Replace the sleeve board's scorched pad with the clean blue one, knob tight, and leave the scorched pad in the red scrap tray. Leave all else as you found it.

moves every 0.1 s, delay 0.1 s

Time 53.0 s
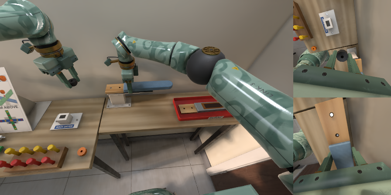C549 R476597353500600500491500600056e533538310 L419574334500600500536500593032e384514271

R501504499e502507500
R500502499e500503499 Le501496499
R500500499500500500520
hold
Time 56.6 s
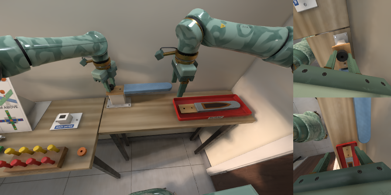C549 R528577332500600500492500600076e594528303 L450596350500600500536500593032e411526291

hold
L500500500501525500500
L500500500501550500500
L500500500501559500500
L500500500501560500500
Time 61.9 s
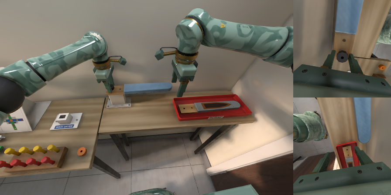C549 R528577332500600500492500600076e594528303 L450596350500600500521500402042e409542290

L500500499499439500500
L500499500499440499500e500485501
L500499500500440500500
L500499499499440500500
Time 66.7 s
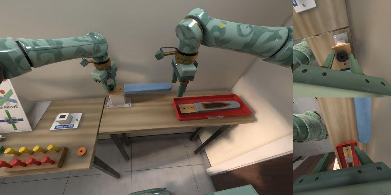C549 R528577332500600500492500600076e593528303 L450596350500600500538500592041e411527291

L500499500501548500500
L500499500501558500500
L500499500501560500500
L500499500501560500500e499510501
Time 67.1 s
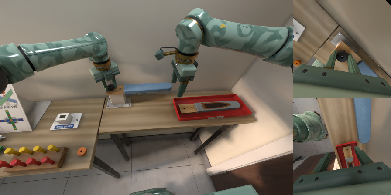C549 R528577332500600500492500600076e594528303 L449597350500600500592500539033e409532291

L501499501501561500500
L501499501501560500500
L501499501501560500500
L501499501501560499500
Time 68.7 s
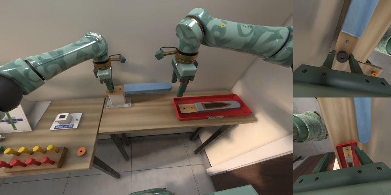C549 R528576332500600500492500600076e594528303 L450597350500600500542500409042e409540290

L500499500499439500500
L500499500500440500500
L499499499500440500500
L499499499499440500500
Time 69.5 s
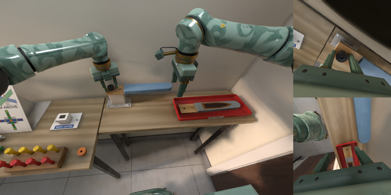C549 R528577332500600500492500600076e594528303 L450597350500600500579500561042e410530291

L500500499499444500500
L500499500500466500500
L500499500500488500500
hold
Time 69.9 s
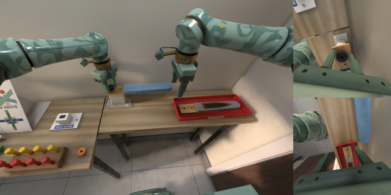C549 R528577332500600500492500600076e594528303 L450597350500600500536500593042e411527291

hold
L500499499501525500479
L500499499501550500500
L500500499501559500500
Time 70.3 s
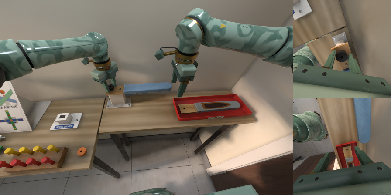C549 R528577332500600500492500600076e594528303 L449596350500600500567500574032e410529291

L501500500501560500500e498510500
L501500500501560500500
L501500500501560500500
L501500500501560500500
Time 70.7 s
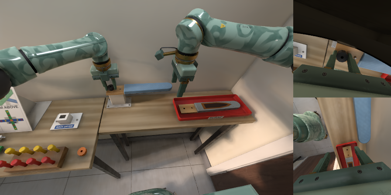C549 R528577332500600500492500600076e594528303 L449597350500600500600500494032e409534291

L501500500501560500500
L501500500501560500500
L501500500501560500500
L501500500501560499500
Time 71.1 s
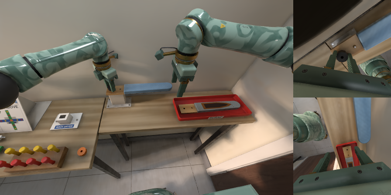C549 R528577332500600500492500600076e594528303 L449597350499600499557500418032e409540290

L501500500501560499500
L501499500502561500500e500509500
L501499500502556499500
L501499500502535499500
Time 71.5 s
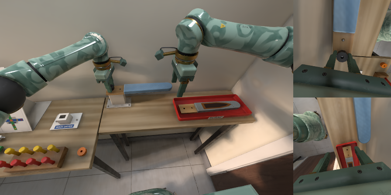C549 R528577332500600500492500600076e594528303 L449597350499600499474499403032e410544290

L501499500501509499510
L501499500501477499500
L501500500501453499500
L500500499500442500500
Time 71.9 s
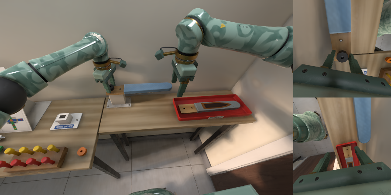C549 R528577332500600500492500600076e594528303 L450597350500600500499500400042e409543290

L500499499500440500500
L500499500500440500500
L500499500500440499500
L500499499499440499500
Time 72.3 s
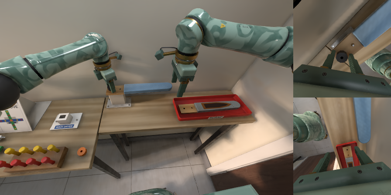C549 R528577332500600500492500600076e594528303 L450597350500600500577500437042e409538290

L500499499499440499500
L500500499499440500500
L500499499499440500500e502484500
L500499500500440500500
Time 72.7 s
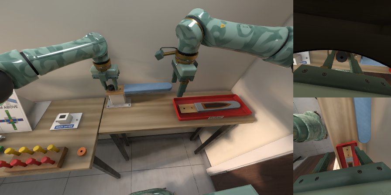C549 R528577332500600500492500600076e594528303 L450597350500600500598500521042e409533291

L500499500500440500500
L500500499499440499500
L500499499499444499500
L500499499500465500500
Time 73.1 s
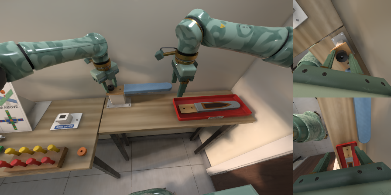C549 R528577332500600500492500600076e594528303 L450597350500600500547500588042e411528291

L500499499500492500480
L500500499500523500500
L500500500501547500500
L500500500501558500500
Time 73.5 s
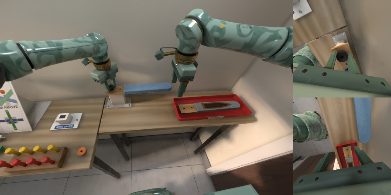C549 R528577332500600500492500600076e594528303 L450597350500600500567500574032e410530291

L500500500501560500500
L500500500501561500500e498510500
L501499500501560500500
L501499501501560500500
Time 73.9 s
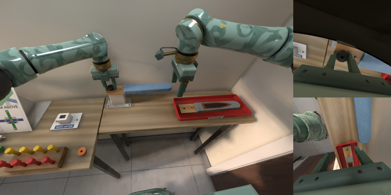C549 R528577332500600500492500600076e594528303 L449597350500600499600500494032e409534291

L501499501501561500500
L501499501502560500500
L501499501502560499500
L501499500501560500500
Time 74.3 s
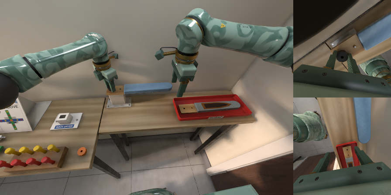C549 R528577332500600500492500600076e594528303 L449597350500600499557500418032e409540290

L502499500501560500500
L502499500501560500500
L502499500502556500500e501508500
L502499500502535499500
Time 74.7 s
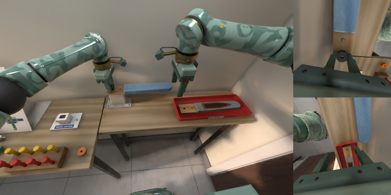C549 R528577332500600500492500600076e594528303 L449597350499600499474499404032e410544290

L502499500501508499510
L502499500501477499500
L501499500500453500500
L500499499500442500500
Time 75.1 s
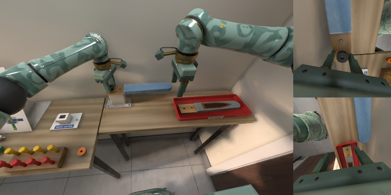C549 R528577332500600500492500600076e594528303 L450597350499600500498500400042e410543290

L500500499500440499500
L500499499500440499500
L500499499499439499500
L500499500499440500500
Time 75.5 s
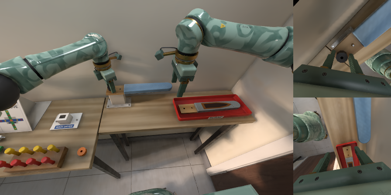C549 R528577332500600500492500600076e594528303 L450597350500600500577500436042e409539290

L500499500499440500500
L500499499500440500500
L500499499500440500500e501485500
L500500499499440499500
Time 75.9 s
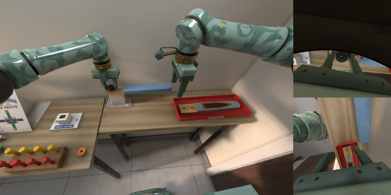C549 R528577332500600500492500600076e594528303 L450597350499600500598501521042e409533291

L500499499499440499500
L500500499499440500500
L500499500500445500500
L500499500500465500500
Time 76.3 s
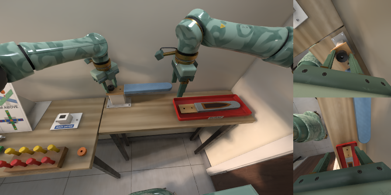C549 R528577332500600500492500600076e594528303 L450597350500600500547500588042e411528291

L500499499500488500500
L500500499500498500500
hold
hold
hold
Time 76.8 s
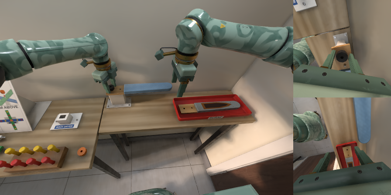C549 R528577332500600500492500600076e594528303 L450597350500600500536500593042e411528291

L500499499500525500480
L500499499500550500500
L500500500501559500500e497510500
L500500500501560500500
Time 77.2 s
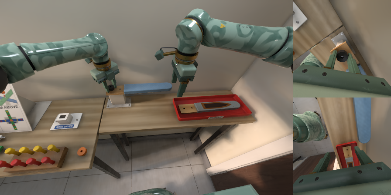C549 R528577332500600500492500600076e594528303 L450597350500600500582500558033e410531291

L500499500501560500500
L501499501501561500500
L501499501501561499500
L501499501501559499500
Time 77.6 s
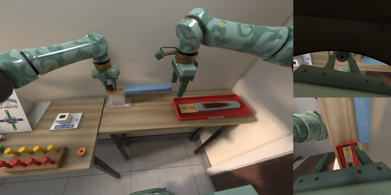C549 R528576332500600500492500600076e594528303 L449597350499600499596500471033e409536291

L501499501502560499500
L501499501502560499500
L502499500501560499500
L502499500501559500500e501508500
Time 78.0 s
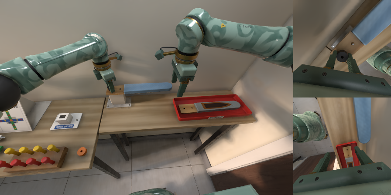C549 R528577332500600500492500600076e594528303 L449597350500600499538500407033e409542290

L502499500501560500500
L502499500501556499500
L502499500501536499500
L502499500501509499510
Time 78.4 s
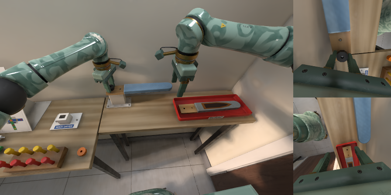C549 R528576332500600500492500600076e594528303 L449597350499600499465499406033e410545290

L502499500501477499509
L501499499501453500500
L500499499500442500500
L500500499499440499500
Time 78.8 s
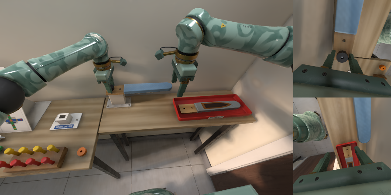C549 R528576332500600500492500600076e594528303 L450597350499600500520500402042e409542290

L500499500499439499500
L500499500500440500500
L500499499500440500500
L500499499499440499500
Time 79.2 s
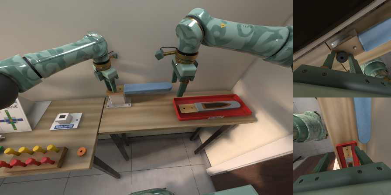C549 R528576332500600500492500600076e594528303 L450597350500600500589501455042e409537290

L500500499499440499500
L500499499499440500500e502485500
L500499499499440500500
L500499500500440500500
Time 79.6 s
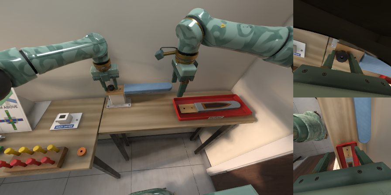C549 R528577332500600500492500600076e594528303 L449597350500600500591500542042e410532291

L501500499500440500500
L501499499500444500500
L500499499500466499500
L500499500500492499480
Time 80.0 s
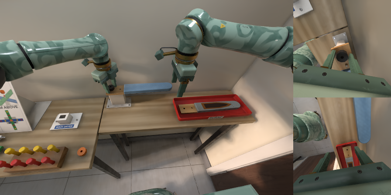C549 R528577332500600500492500600076e594528303 L450597350500600500538500592042e410528291

L499500500500523500500
L500500499500547501500
L500499499501558500500e498509501
L500499499501560500500
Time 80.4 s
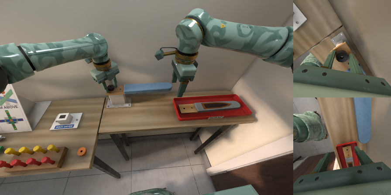C549 R528577332500600500492500600076e594528303 L449597350500600500582500557033e410531291

L501499500501560500500
L501499500501559500500
L501499500501560500500
L501499500501560499500
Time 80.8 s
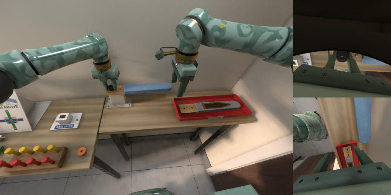C549 R528577332500600500492500600076e594528303 L449597350499600499596500472033e409536290

L501499500501560499500
L501499500501560499500
L502499500501560499500
L502499500501559499500e501508499
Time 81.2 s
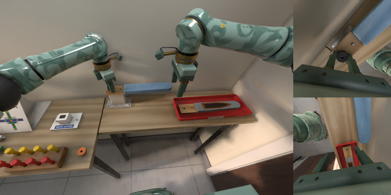C549 R528577332500600500492500600076e594528303 L449597350500600499538499407033e409542290

L502499500501560499500
L502499500502557500500
L502499500502535499500
L502499500501513499500
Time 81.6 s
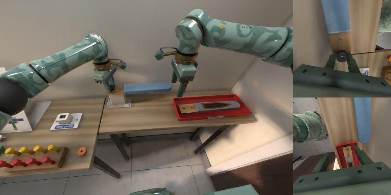C549 R528577332500600500492500600076e594528303 L449598350499600499465499406033e410545290

hold
hold
L502499500501479499510
L502499499501458499509
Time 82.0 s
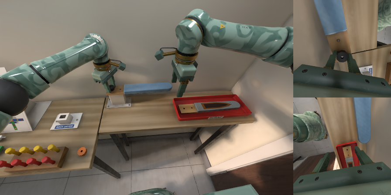C549 R528577332500600500492500600076e594528303 L449598350500600499474499403037e410545290

L501499499500450500500
L500499500500450500500
L500499500500451499500
L500499499500450499500
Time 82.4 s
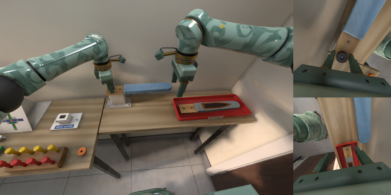C549 R528577332500600500492500600076e594528303 L450598350500600500546500411042e409541290

L500499499499450500500
L500499499499450500500
L500500499499451500500
L500499500500451499500
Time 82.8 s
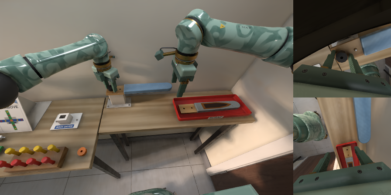C549 R528577332500600500492500600076e594528303 L450598350500600500594500466042e409537291

L500499500500450499500
L500499499499454500500e501487500
L500500499499472500500
L500499500500491500480
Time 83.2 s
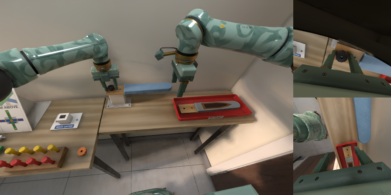C549 R528577332500600500492500600076e594528303 L450597350500600500596500527042e410533291

L500499499501509500500
L501499499501520500500
L501498499500525500500
L501498499500525500500
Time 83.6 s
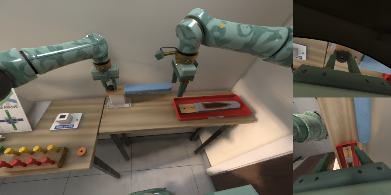C549 R528577332500600500492500600076e594528303 L449598350500600500600500505032e409534290

L501498499500525500500
L501498499500526500500
L501498499501526500500
L501498499501525500500
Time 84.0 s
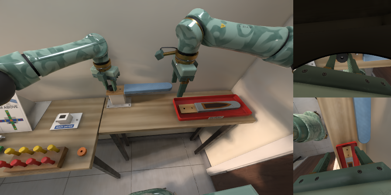C549 R528577332500600500492500600076e594528303 L449598350500600500595500468032e409537290

L501498499500525500500
L501498499500525500500
L501498499501525500500
L501498499501525500500
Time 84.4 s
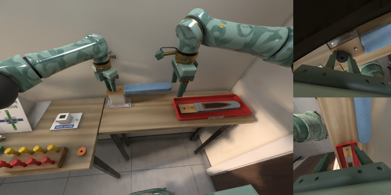C549 R528577332500600500492500600076e594528303 L449598350500600500577500436032e409539290

L501498499501525500500
L501498500501525500500
L501498500501525500500
L501498500501525500500
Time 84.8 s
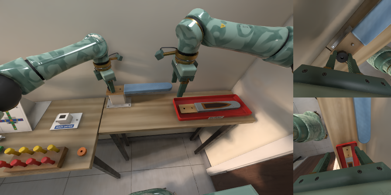C549 R528577332500600500492500600076e594528303 L449598350500600499548500412032e409541290

L501498500501525500500
L501498500501525500500
L501498500501525500500
L501498500501525500500
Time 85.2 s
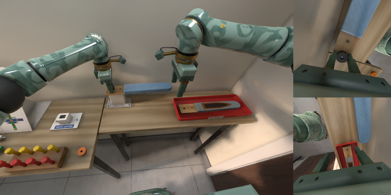C549 R528577332500600500492500600076e594528303 L450598350500600499513499401032e410543290

L501498500501526500500
L501498500501526499500
L501498500501526499500
L500499499500498500500
